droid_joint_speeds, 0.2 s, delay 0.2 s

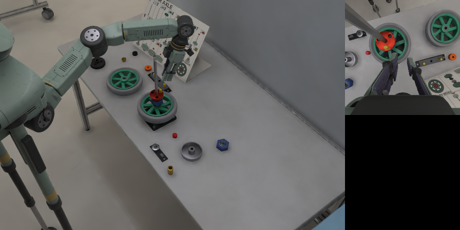R joints -9 106 98 57 66 111 -16, 768 -183 194, -29 18 -94, 55 84 -1, 23. Torso joints 606. Base. Camera -209 -959 1334, 53 40 -75, 60 -80 0

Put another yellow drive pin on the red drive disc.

[-0.06, -0.01, 0.03, 0.14, 0.22, -0.05, 0.72, 0.80, 0.000, 0.000, 0.000, 0.00]
